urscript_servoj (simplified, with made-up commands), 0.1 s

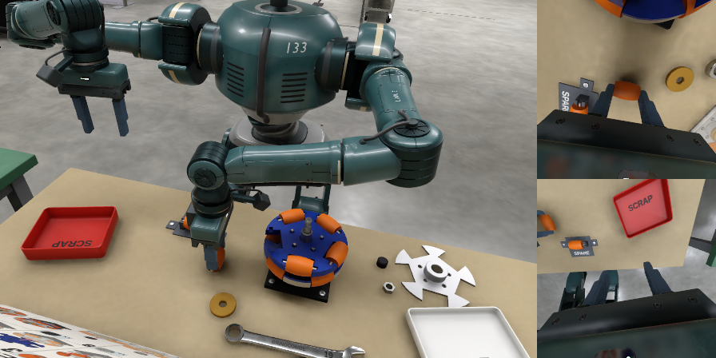R joints 107 68 -81 127 -70 105 -127, 327 -262 1020, 0 -1 -100, 17 -99 1, 58. L joints 89 13 -99 95 -92 81 -2, 413 -13 834, 0 0 -100, 100 9 0, 43. Torso joints 326. Base. Camera 837 174 1369, -78 -17 -61, -24 97 5
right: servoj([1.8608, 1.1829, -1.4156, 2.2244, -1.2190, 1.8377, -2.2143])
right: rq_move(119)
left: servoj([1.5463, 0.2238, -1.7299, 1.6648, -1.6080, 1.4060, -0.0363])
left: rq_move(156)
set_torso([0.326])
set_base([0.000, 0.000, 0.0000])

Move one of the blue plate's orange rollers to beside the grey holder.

left: servoj([1.5454, 0.2273, -1.7314, 1.6685, -1.6100, 1.4042, -0.0358])
left: rq_move(121)
